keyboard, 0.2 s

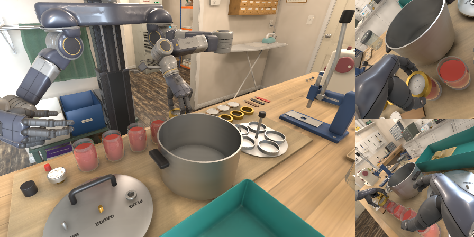R -299 245 414, 62 33 71, 76 0 -66, 79, tips 15 0 124, 23 94 125, 6 94 125, -10 40 66, -21 39 60. L 0 342 636, 0 100 0, -62 0 79, 57, tips 15 -11 124, 24 -83 125, 6 -83 125, -10 -43 56, -22 -42 51. Base. Camera 450, 0 50 86, 100 0 0

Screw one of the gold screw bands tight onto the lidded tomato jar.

R> w1 L> f2 w1 e21 x15 thumb 1 -1 -1
